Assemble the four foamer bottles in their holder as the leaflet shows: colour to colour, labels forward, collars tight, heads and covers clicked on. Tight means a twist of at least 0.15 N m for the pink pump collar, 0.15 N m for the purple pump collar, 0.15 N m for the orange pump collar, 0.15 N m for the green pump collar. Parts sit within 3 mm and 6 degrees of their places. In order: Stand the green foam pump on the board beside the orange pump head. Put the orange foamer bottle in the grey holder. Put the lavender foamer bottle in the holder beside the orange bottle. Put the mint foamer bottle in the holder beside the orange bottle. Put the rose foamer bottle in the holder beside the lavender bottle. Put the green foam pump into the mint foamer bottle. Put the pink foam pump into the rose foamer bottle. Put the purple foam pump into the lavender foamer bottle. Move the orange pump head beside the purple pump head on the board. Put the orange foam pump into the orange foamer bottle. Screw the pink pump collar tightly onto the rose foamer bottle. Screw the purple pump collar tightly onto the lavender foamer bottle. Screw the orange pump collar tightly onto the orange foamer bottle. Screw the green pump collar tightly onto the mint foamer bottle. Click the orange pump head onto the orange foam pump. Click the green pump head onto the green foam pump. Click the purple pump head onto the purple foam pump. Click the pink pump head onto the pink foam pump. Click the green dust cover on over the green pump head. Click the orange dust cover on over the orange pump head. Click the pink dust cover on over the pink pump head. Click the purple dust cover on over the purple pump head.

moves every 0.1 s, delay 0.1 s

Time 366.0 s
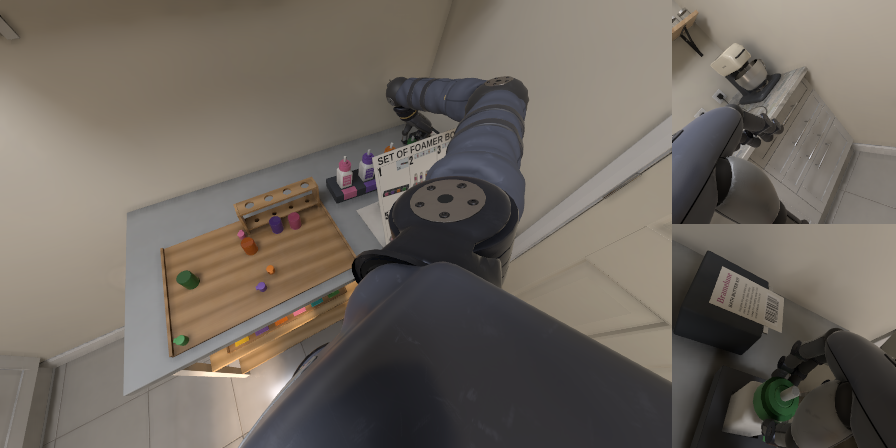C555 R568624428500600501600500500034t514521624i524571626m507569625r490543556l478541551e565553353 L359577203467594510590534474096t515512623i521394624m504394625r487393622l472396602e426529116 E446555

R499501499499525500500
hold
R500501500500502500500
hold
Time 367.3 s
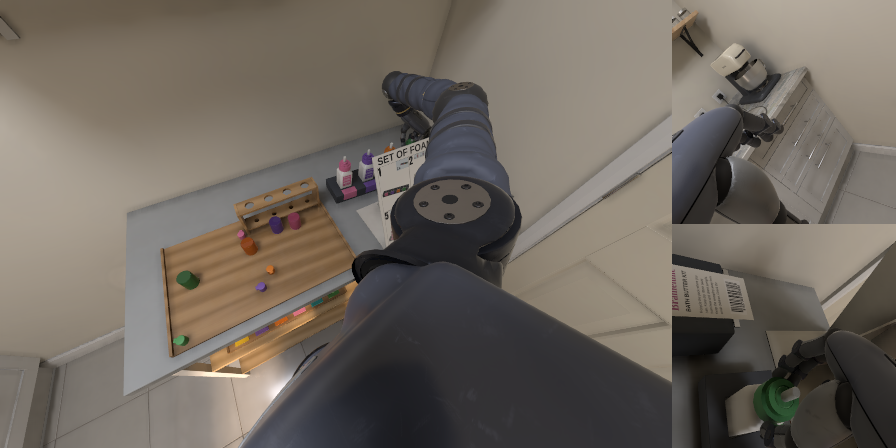C555 R568625427500600500597500477040t514518624i524574626m507572625r490543556l478541551e557556356 L359577203467594510590534474096t515512623i521394624m504394625r487393622l472396602e426529116 E446555

Rt501497500r500498506l501498505
Rm500504500r500499504l500499504
Rr500500506l500499503
R500500500500495500500r500501504l500500502
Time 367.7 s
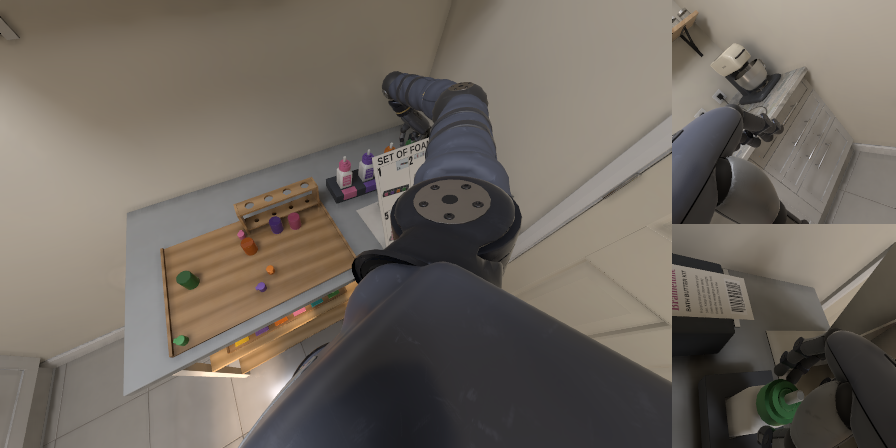C555 R568624427500600500597500477050t515514624i524579626m507579625r490540561l478540555e557556356 L359577203467594510590534474096t515512623i521394624m504394625r487393622l472396602e426529116 E446555

R500500501500478500500
R501499500500462500500r500500502l501500502
R501499499500455500500
R501500498500454500500l500500502
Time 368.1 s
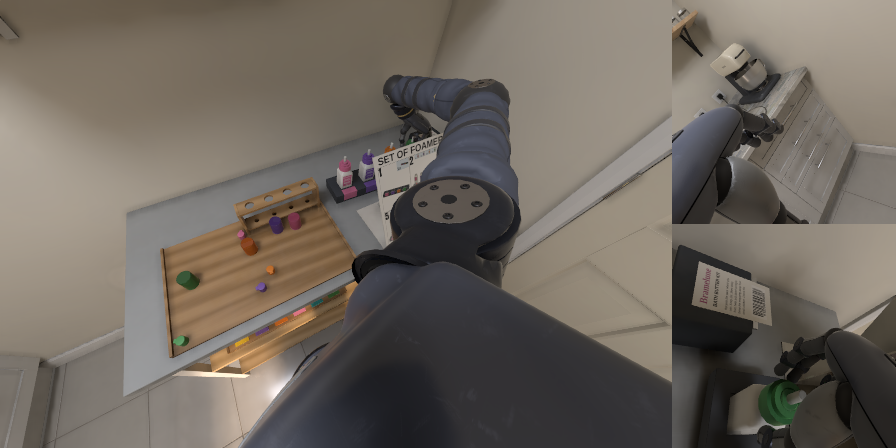C555 R568624427500600500599500517050t515514624i524579626m507579625r490541565l479540557e571550349 L359577203467594510590534474096t515512623i521394624m504394625r487393622l472396602e426529116 E446555

R500500499500454500500l500500502
R499500500500454501500
R499500500500454501500e526488477
R500500500500455500500
